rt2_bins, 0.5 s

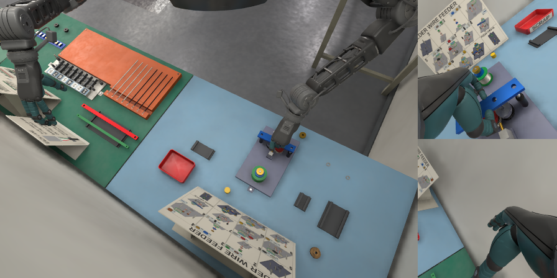R 405 -467 411, 0 0 -100, 100 0 0, 96, tips 15 -12 123, 21 106 124, 4 106 125, -13 107 122. L 373 220 79, 1 1 -100, -87 49 0, 13, tips 18 -27 107, 17 -65 108, 7 -45 62, -11 -43 56. Base. Camera 751 64 974, -40 -12 -91, -6 99 -10

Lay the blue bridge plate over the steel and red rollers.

0 128 128 128 128 128 128 0 128 128 128 128 128 128 128 128 128 128 128 128 128 130 125 127 134 121 255 128 128 128 128 128 128 128 128 128 128 128 128 128 128 128
